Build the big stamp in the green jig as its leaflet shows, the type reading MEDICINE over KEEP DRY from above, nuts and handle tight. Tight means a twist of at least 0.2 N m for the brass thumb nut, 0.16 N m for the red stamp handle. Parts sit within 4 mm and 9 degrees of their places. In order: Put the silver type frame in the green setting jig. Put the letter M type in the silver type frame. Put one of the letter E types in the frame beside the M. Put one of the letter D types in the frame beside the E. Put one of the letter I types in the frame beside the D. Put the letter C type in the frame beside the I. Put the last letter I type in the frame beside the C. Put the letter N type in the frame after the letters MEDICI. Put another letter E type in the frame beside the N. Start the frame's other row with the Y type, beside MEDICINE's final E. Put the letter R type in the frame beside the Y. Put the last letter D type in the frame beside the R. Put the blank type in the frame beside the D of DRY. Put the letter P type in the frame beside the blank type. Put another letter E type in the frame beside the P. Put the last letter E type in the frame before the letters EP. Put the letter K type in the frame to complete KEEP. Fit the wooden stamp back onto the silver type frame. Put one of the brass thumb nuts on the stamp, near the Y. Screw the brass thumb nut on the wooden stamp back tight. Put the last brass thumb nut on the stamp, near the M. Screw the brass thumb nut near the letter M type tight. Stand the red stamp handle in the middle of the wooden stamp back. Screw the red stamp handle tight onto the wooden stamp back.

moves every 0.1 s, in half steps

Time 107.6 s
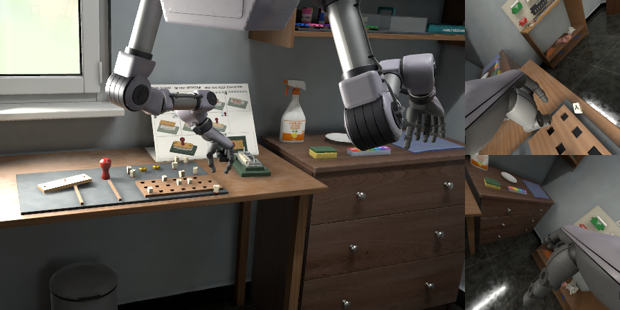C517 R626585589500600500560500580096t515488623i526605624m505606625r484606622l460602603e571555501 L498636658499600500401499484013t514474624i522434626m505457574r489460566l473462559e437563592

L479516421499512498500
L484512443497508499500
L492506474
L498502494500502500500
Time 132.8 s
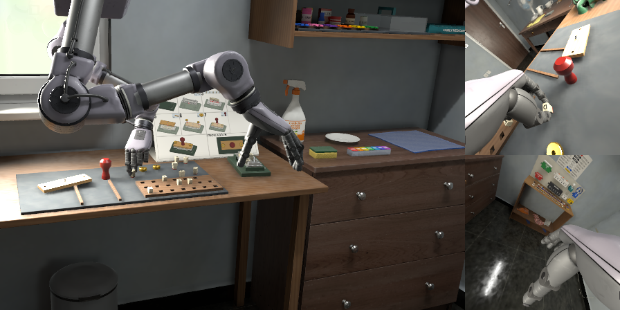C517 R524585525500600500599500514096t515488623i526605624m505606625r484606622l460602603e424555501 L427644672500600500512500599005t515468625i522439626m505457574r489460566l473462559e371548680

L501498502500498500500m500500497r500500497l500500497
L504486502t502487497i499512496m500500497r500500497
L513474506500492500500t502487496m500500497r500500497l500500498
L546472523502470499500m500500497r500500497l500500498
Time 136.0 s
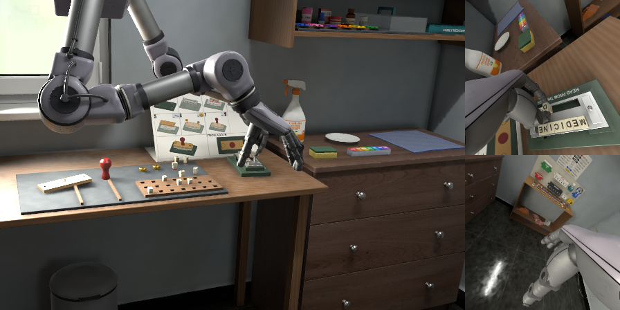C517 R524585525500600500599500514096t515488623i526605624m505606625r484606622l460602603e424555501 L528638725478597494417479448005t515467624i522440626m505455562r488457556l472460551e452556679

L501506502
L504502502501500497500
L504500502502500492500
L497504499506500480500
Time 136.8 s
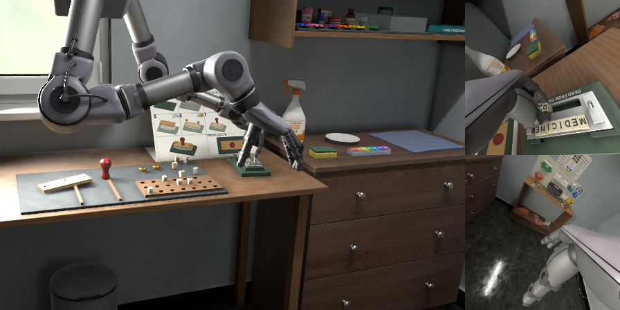C517 R524585525500600500599500514096t515488623i526605624m505606625r484606622l460602603e424555501 L527640725499600500415499448005t515467624i522440625m505455562r488457556l472460551e441560678

L496502505
hold
L499502503
hold
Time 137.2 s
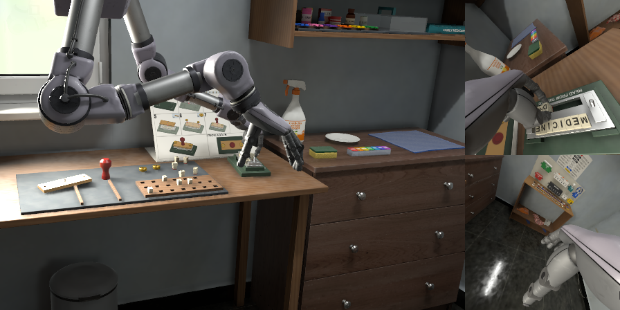C517 R524585525500600500599500514096t515488623i526605624m505606625r484606622l460602603e424555501 L527640726500600499415500448005t515467624i522440625m505455562r488457556l472460551e440560679

hold
hold
hold
L500498500t501492498i499507498
Lt500499500i500501500
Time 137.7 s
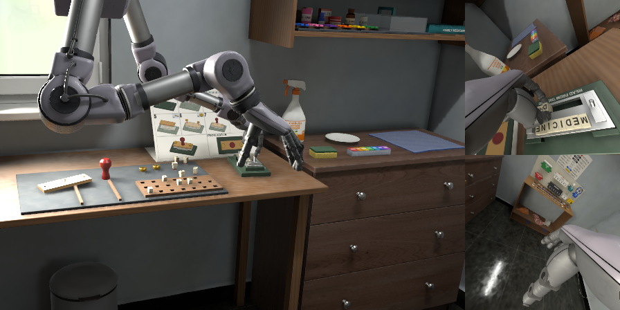C517 R524585525500600500599500514096t515488623i526605624m505606625r484606622l460602603e424555501 L527640726500600499415500448005t515467624i522440625m505455562r488457556l472460551e440560679

Lt500501500i500499500
hold
Lt500501500i500499500
Li500499500
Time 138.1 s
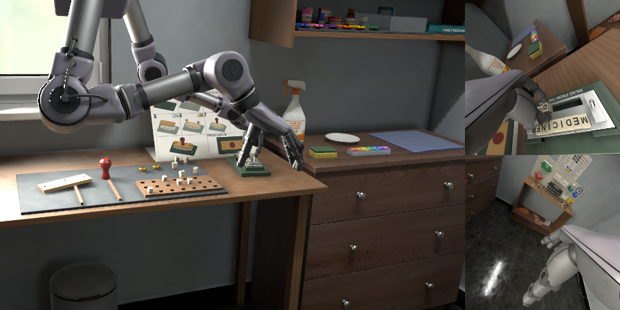C517 R524585525500600500599500514096t515488623i526605624m505606625r484606622l460602603e424555501 L527640726500600499415500448008t515469624i522438626m505455562r488457556l472460551e440560679

Lt500504500i500496500
hold
Li500498500
Lt501503500
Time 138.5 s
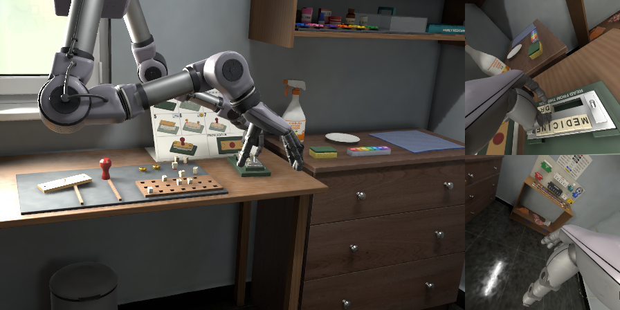C517 R525585525500600500599500514096t515488623i526605624m505606625r484606622l460602603e424555501 L527640726500600500415500448012t515471624i522435626m505455562r488457556l472460551e440560679

hold
L499500498
L499494498t500503500
L497484499
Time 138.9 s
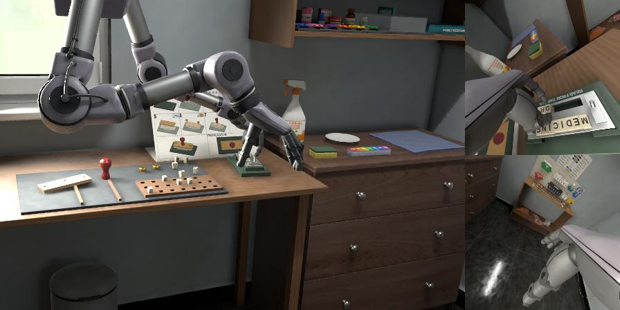C517 R525585525500600500599500514096t515488623i526605624m505606625r484606622l460602603e424555501 L527639726500600499415500448013t515472624i522435626m505455562r488457556l472460551e440561679

L485474495
L454472485t500500501m500501504r500501503l500501503
L424478471t500499500m500502507r500501505l501502505
L402486464t500499500i500499500m500502507r500501505l501502505
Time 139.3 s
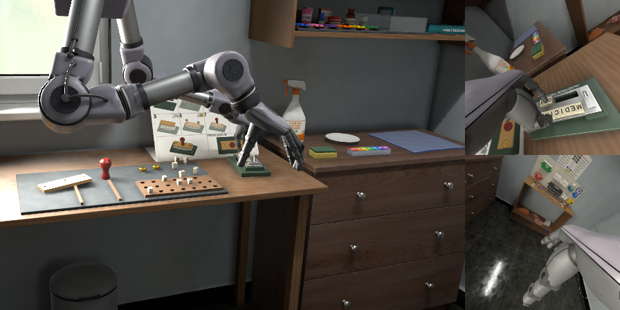C517 R525585525500600500599500514096t515488623i526605624m505606625r484606622l460602603e424555501 L518634722500600500415500448014t515474624i522435626m505456566r488458558l473461554e425563679

L395492461m500501507r500501505l500501505
L394498462500500500500m500500505r500501505
L394502462r500501504
L393504460r500501503l500500501
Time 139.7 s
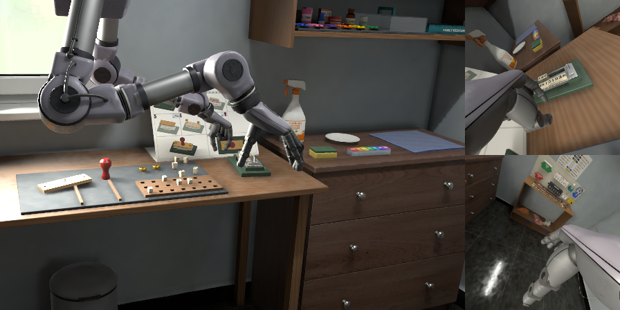C517 R525585525500600500599500514096t515488623i526605624m505606625r484606622l460602603e424555501 L495633714500600500415500447013t515473624i522434626m505457573r489459565l473462559e400562676

L393508460
L393512460
L395514461
L402516464
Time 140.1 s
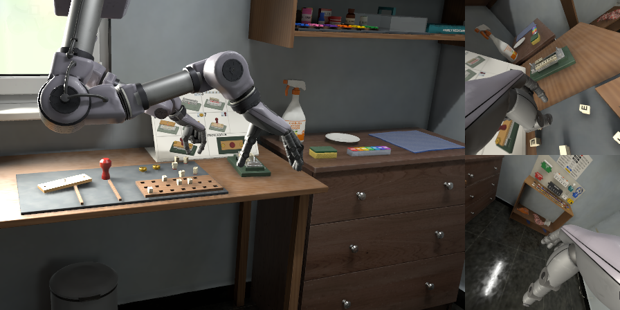C517 R524585525500600500599500514096t515488623i526605624m505606625r484606622l460602603e424555501 L474634706500600500415500447013t515473624i522434626m505457574r489460566l473462559e379555671

L415518469
L437516477
L461510485
L482504495
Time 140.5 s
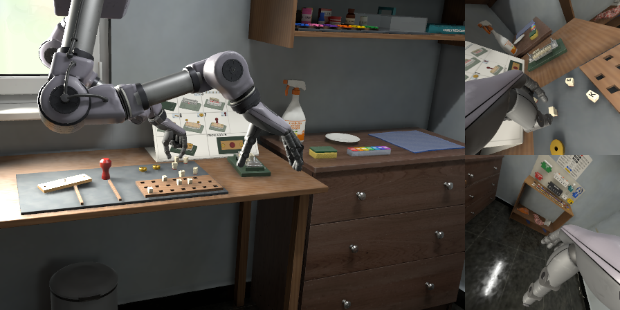C517 R524585525500600500599500514096t515488623i526605624m505606625r484606622l460602603e424555501 L457638699500600500415500448013t515473624i522434626m505457574r489460566l473462559e369550667

L496502501
hold
hold
L507512503500498500500
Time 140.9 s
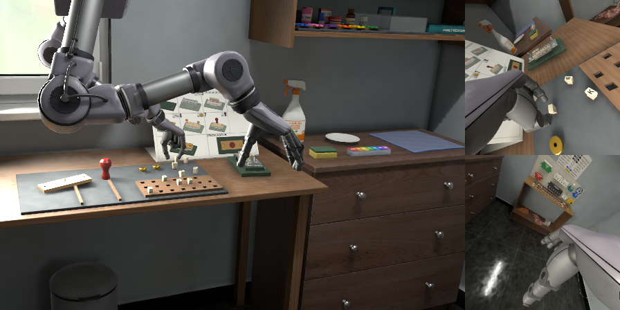C517 R524585525500600500599500514096t515488623i526605624m505606625r484606622l460602603e424555501 L457638699500600500415500448013t515473624i522434626m505457574r489460566l473462559e368549668

L513524508
L509528506
L502528503
L499518498
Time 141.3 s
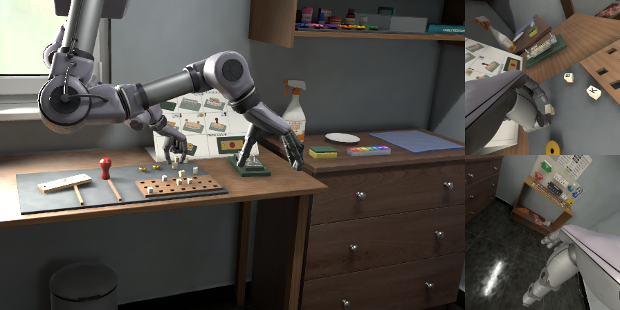C517 R524585525500600500599500514096t515488623i526605624m505606625r484606622l460602603e424555501 L458644701500600500415500447013t515473624i522434626m505457574r489460566l473462559e372552667

hold
L500500500
hold
Lt500499500i500502500
Lt500496500i500505500
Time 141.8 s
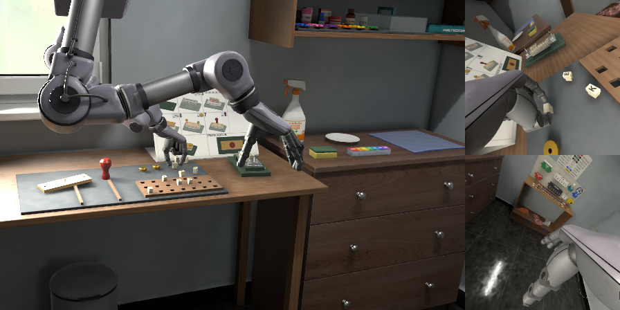C517 R524585525500600500599500514096t515488623i526605624m505606625r484606622l460602603e424555501 L458644700500600500415500447012t515473624i522435626m505457574r489460566l473462559e373553667

Li500505500
Lt500496500i500506500
Lt500496500i500506500
Lt500501500i500501500
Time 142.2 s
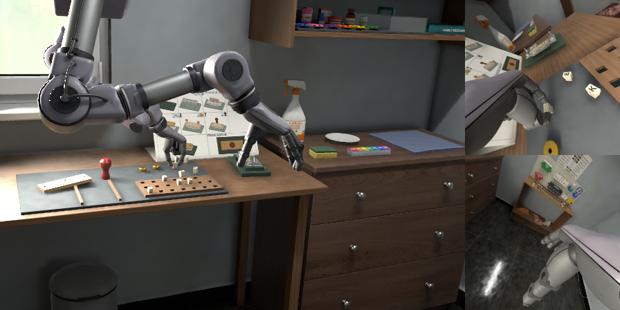C517 R524585525500600500599500514096t515488623i526605624m505606625r484606622l460602603e424555501 L458644701500600500415500447006t515470625i522440626m505457574r489460566l473462559e373552667

Lt500496499i499505498r500500499
Lt501491497i499508496m500500497r500500497l500500498
L500498500t501488497i499511496
L503488501m500500497r500500497l500500497
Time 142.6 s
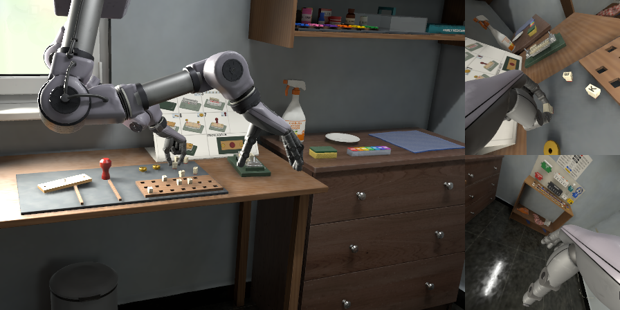C517 R524585525500600500599500514096t515488623i526605624m505606625r484606622l460602603e424555501 L458644700500600500415500447005t514469624i521441625m505457571r489460563l473462557e373552667

L509476503t502489497m500500497r500500497
L538470511499500503500m500500497l500500498
L569468522498500508500m500500497r500500497l500500498
L594468527498500508500
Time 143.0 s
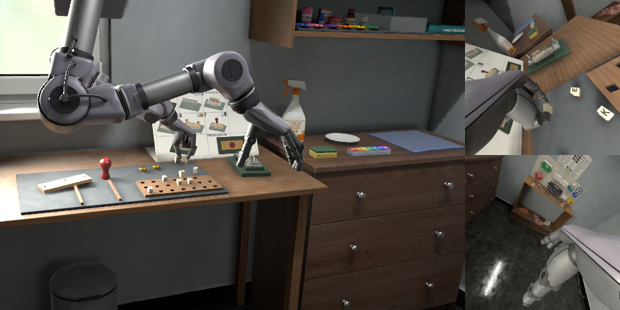C517 R524585525500600500599500514096t515488623i526605624m505606625r484606622l460602603e424555501 L469637704497600499415497447004t514468624i522441625m505457567r489460560l473462555e377554669

L601472530498500508500i499511496m500500497r500499497l500499498
L602478528498500511500
L609478531498500511500t503490497m500500497r500499498l500499498
L609482531498502508500
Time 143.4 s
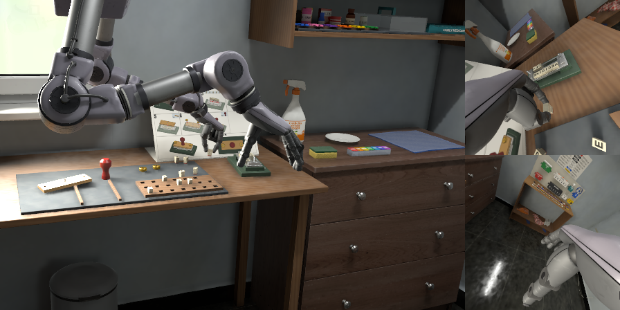C517 R525585525500600500599500514096t515488623i526605624m505606625r484606622l460602603e424555501 L492633710490599497416490447005t515468624i522441625m505456564r488459557l473461552e398562674

L606486531498502508500
L609490531498500511500m500499499r500499499l500499499
L610492533498500511500
L605500532498500508500
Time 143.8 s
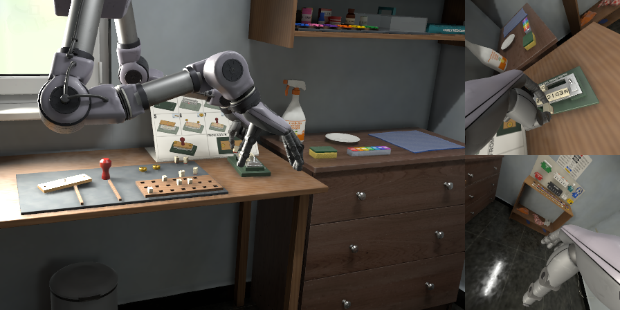C517 R525585525500600500599500514096t515488623i526605624m505606625r484606622l460602603e423555502 L515631718482598495417482448005t515468624i522441625m505456563r488458556l472460551e426563677

L594506527500500507500
L571510518499500506500
L548510511501500504500
L522508507
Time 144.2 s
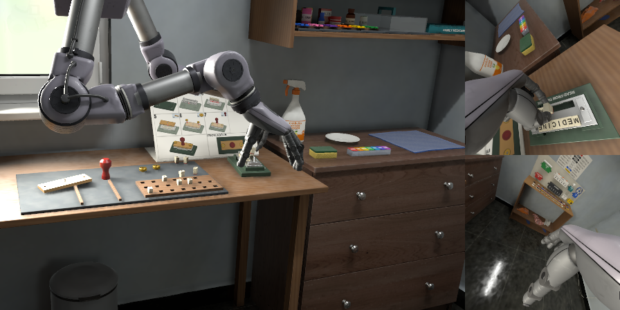C517 R525585525500600500599500514096t515488623i526605624m505606625r484606622l460602603e424555501 L529633722478597494417478448005t515468624i522441625m505456563r488458556l472460551e448558678

hold
hold
hold
L498512501502502499500
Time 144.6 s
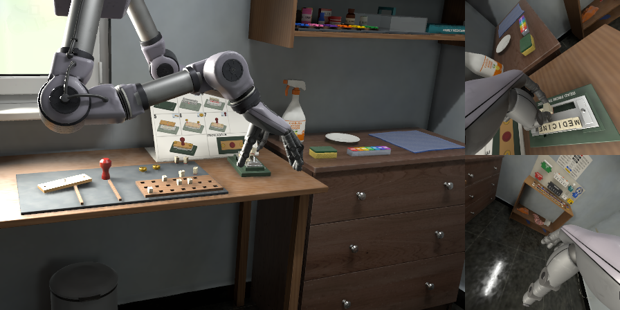C517 R524585525500600500599500514096t515488623i526605624m505606625r484606622l460602603e424555501 L529633722478597494417478448005t515468624i522441625m505456563r488458556l472460551e449558678

L498524501
L497526499
L500518500499500498500
L503510501
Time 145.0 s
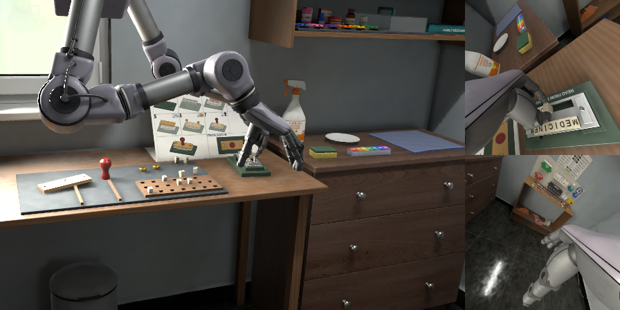C517 R524585525500600500599500514096t515488623i526605624m505606625r484606622l460602603e424555501 L529638722478597494417479449005t515468624i522441625m505456563r488458556l472460551e451557678

L501506502
L503502501502500496500
L503502501503500491500
L496506498504500481500
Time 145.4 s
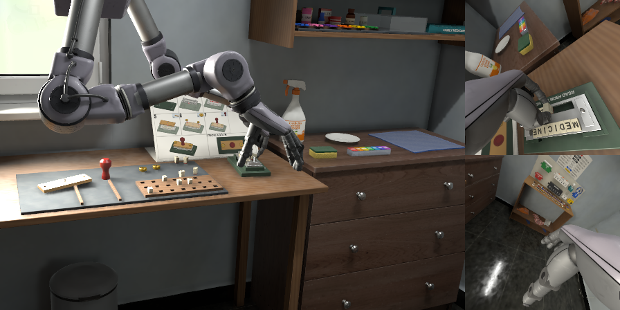C517 R525585525500600500599500514096t515488623i526605624m505606625r484606622l460602603e424555501 L530639722484599496416484449005t515468624i521441625m505456563r488458556l472460551e450557677

L490506499507500471500
L487506502507500474500
L489504502503500483500
L494502506502500492500
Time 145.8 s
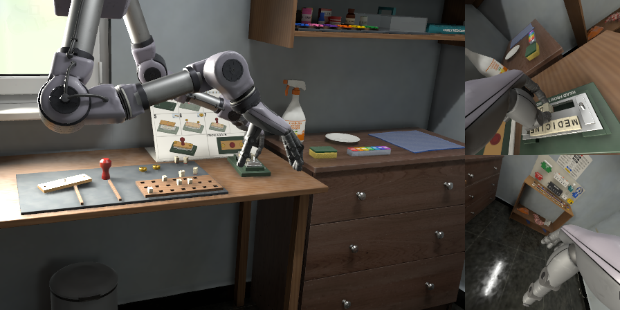C517 R524585525500600500599500514096t515488623i526605624m505606625r484606622l460602603e424555501 L528640722499600500414499448005t515468624i521441625m505456563r488458556l472460551e440561677

L497502507
hold
hold
hold
Lt501495499i499505498
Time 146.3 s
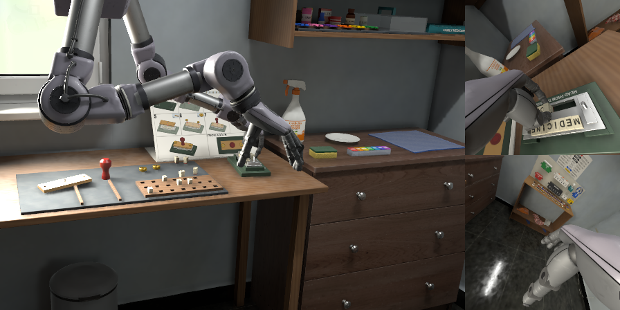C517 R524585525500600500599500514096t515488623i526605624m505606625r484606622l460602603e424555501 L528640723500600500414500448005t515468624i521441625m505456563r488458556l472460551e440561677

Lt500501500i500501500
Li500499500
hold
Lt500501500i500499500
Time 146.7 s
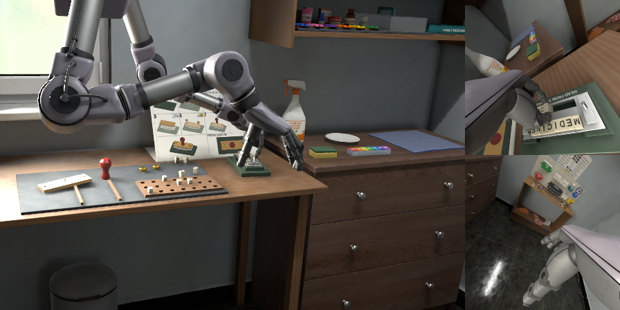C517 R524585525500600500599500514096t515488623i526605624m505606625r484606622l460602603e424555501 L528640723500600500414500448008t515470624i522440626m505456563r488458556l472460551e440561677

Li500499500
Lt500504500i500496500
Lt500505500
Lt500505500i500498500
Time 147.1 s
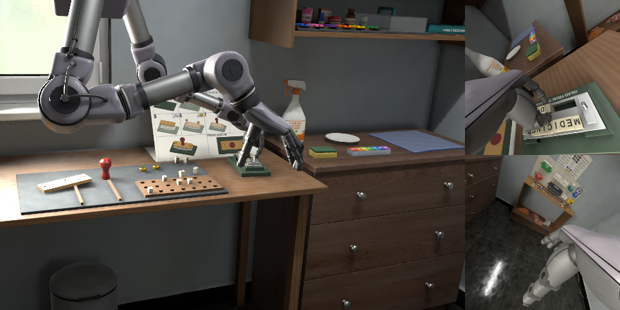C517 R525585525500600500599500514096t515488623i526605624m505606625r484606622l460602603e424555501 L528640723500600500414500448011t515471624i522436626m505456563r488458556l472460551e440561677

Lt500505500
hold
L497500499
L497492499t500505501
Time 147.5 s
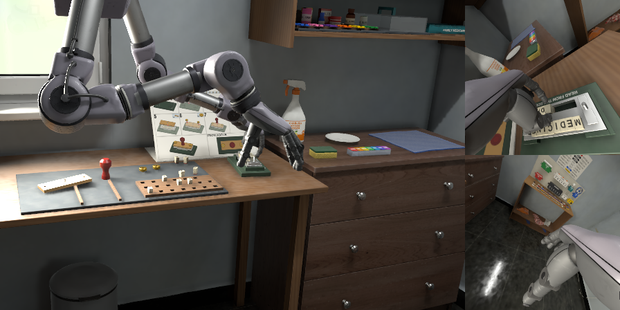C517 R525585525500600500599500514096t515488623i526605624m505606625r484606622l460602603e424555501 L528640723500600500414500448012t515473623i522436626m505456563r488458556l472460551e440561677

L497480499500502500500
L483474499500516500500
L463476498500538500500t500500501i500499500m500500502r500501502l500501501
L444484498500556500500t500497500i500498500m500501506r500501505l500501504
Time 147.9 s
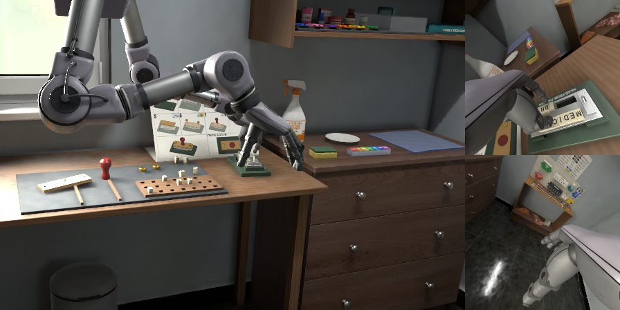C517 R525585525500600500599500514096t515488623i526605624m505606625r484606622l460602603e424555501 L524635723500600501408500460017t515477624i522436626m505456563r488458556l472461552e432562680

L437490498500566500500t500496500m500502507r500502506l500501505
L436494497497570499500m500501507r500501506l500501505
L435494495497572499500m500500505r500501505l500501504
L433496496497572499500
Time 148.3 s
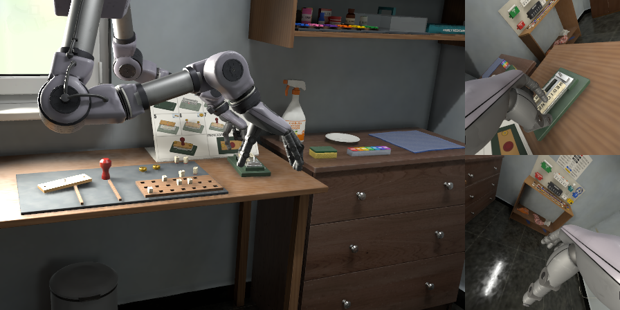C517 R524585525500600500599500514096t515488623i526605624m505606625r484606622l460602603e424555501 L510634722500600501401500510013t515473624i522434626m505457572r489460564l473462558e417558693

L435498495497572499500m500499502l500500502
L435500495497572499500r500500501
L436502497498570501500
L434504498498570501500
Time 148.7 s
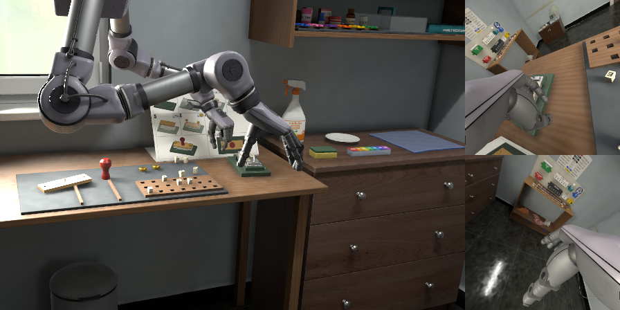C517 R524585525500600500599500514096t515488623i526605624m505606625r484606622l460602603e424555501 L495634721500600501420500559013t515473624i522434626m505456574r489460566l473462560e412551703

L434504498498570501500
L434506498498570501500
L433510496498572501500
L435512495497570502500
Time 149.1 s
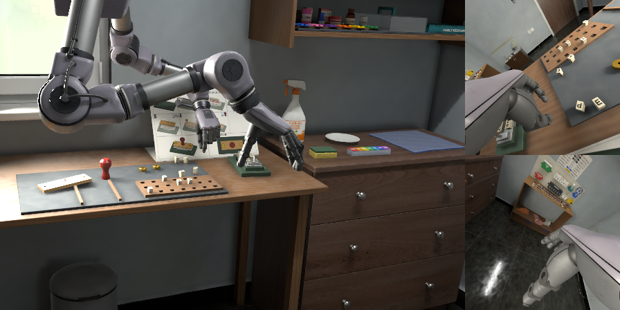C517 R524585525500600500599500514096t515488623i526605624m505606625r484606622l460602603e424555501 L481635720501600501462500592013t515473624i522434626m505456574r489460566l473462560e413549707

L438512497499564503500
L450510497499554503500
L460508497499542503500
L478506500500524500500
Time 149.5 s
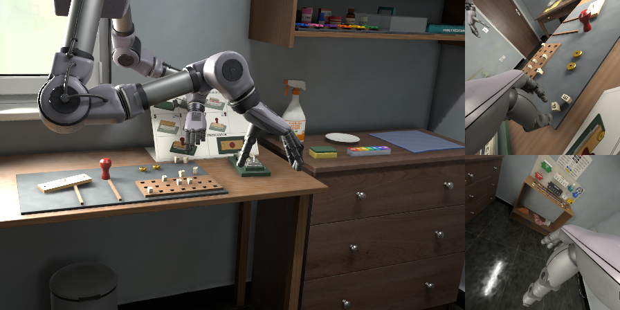C517 R524585525500600500599500514096t515488623i526605624m505606625r484606622l460602603e424555501 L470637719501600500498500600013t515473624i522434626m505456574r489460566l473462560e415550705

L491504501501510502500
L497500499
hold
L500500500500500500500
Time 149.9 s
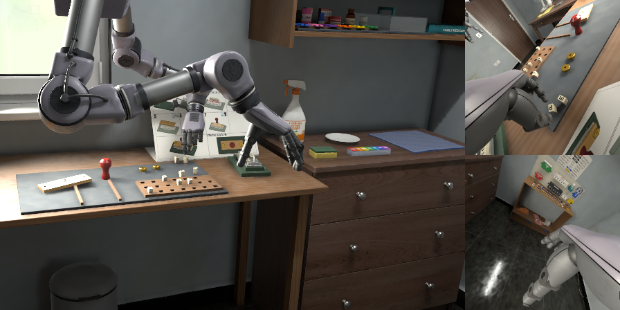C517 R524585525500600500599500514096t515488623i526605624m505606625r484606622l460602603e424555501 L468638719500600500506500600013t515473624i522434626m505456574r489460566l473462560e415551704

L499506496
L498518487500504500500
L499526484
L501530490
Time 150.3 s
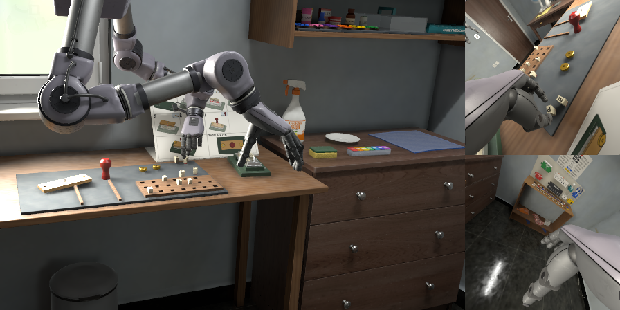C517 R524585525500600500599500514096t515488623i526605624m505606625r484606622l460602603e424555501 L468642716500600500508500600013t515473624i522434626m505456574r489460566l473462560e417552702

L502524499
hold
hold
hold
Lt500497500i500504500
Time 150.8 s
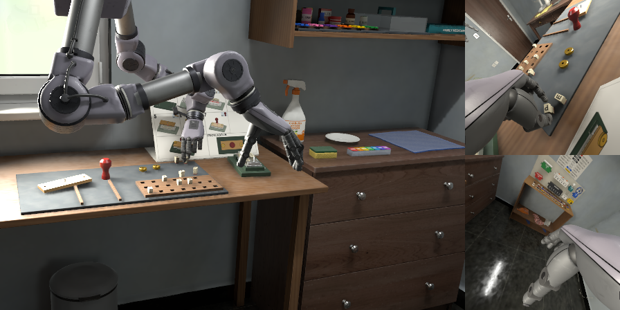C517 R524585525500600500599500514096t515488623i526605624m505606625r484606622l460602603e424555501 L468644717500600500508500600013t515473624i522434626m505456574r489460566l473462560e419553700

Lt500495500i500506500
hold
Lt500496500i500506500
Lt500501500i500502500
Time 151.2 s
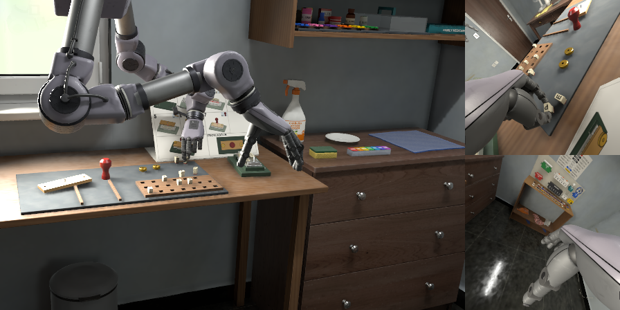C517 R524585525500600500599500514096t515488623i526605624m505606625r484606622l460602603e424555501 L468644717500600500508500600007t515469624i522439626m505456574r489460566l473462560e419553700

Lt500496499i499505498r500500499l500500499
Lt501491497i499509496m500500497r500500497l500500497
Lt501487497i499511496
L500492500t502488497i499510497m500500497r500500497l500500498
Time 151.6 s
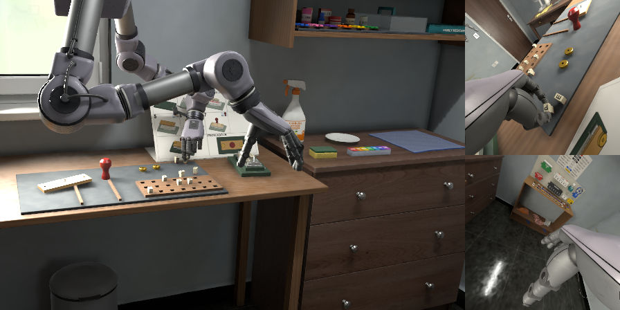C517 R524585525500600500599500514096t515488623i526605624m505606625r484606622l460602603e424555501 L468644717500600500508500600005t514469624i521441625m505456572r489460564l473462557e419553700

L503480501500498500500m500500497r500500497l500500498
L517474501502482499500i499511496m500500497l500500498
L540474503503458498500m500500497r500500497l500500498
L557476503504440499500
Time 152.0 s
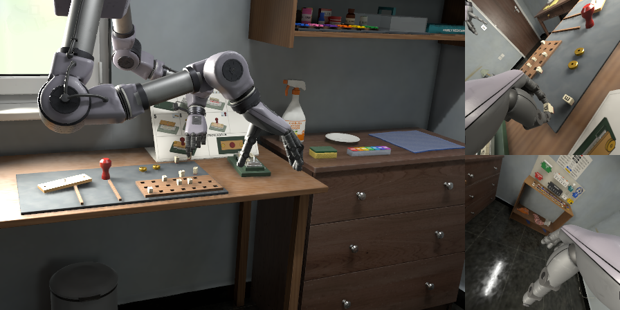C517 R524585525500600500599500514096t515488623i526605624m505606625r484606622l460602603e424555501 L472639717500600502492498600005t514468624i522441626m505456568r489460560l473462555e415551703

L565478500507434500500m500500497r500499497l500499498
L569480500507430500500
L568484501507430500500
L568486501507430500500m500499497r500499498l500499498
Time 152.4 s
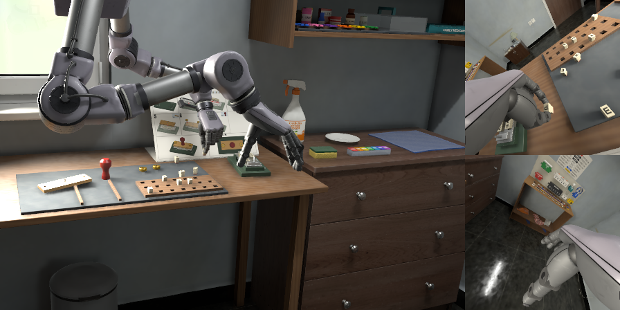C517 R524585525500600500599500514096t515488623i526605624m505606625r484606622l460602603e424555501 L487635718497600507445493583005t514468624i521441625m505456565r488459557l473461553e412551703

L569486500507430500500
L572488501507430503500
L570490502507430503500
L570490502507428503500
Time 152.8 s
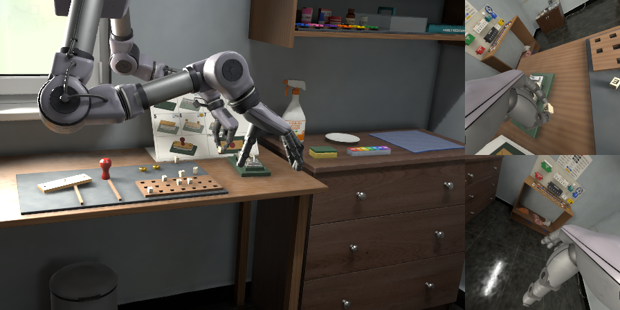C517 R525585525500600500599500514096t515488623i526605624m505606625r484606622l460602603e424555501 L501632718490599507411488543005t514468624i521441625m505455563r488458556l472460551e416556696

L572492503506428506500
L572496503504430507500
L572496503504432507500
L569502503504432507500
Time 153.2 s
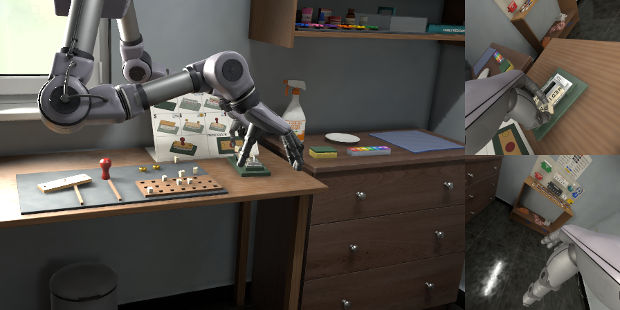C517 R524585525500600500599500514096t515488623i526605624m505606625r484606622l460602603e424555502 L516631719483598502402483492005t514468624i521441625m505455563r488458556l472460551e429560685

L566508502504434507500
L558510500503444508500
L542510501503460505500
L523508502502476503500
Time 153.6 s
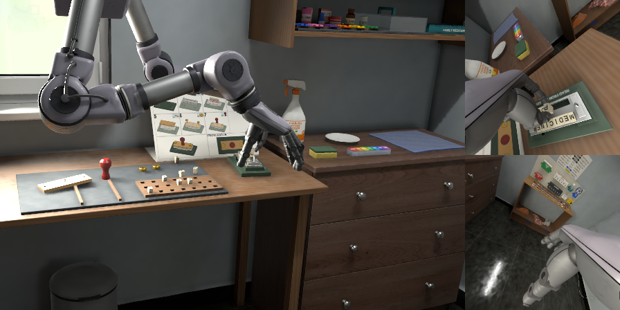C517 R525585525500600500599500514096t515488623i526605624m505606625r484606622l460602603e424555502 L528633719479598495414479453005t514468624i521441625m505455563r488458556l472460551e446559678

L509504499501490502500
hold
L500500500502500499500
L500500500t504489497r500499500l500499500
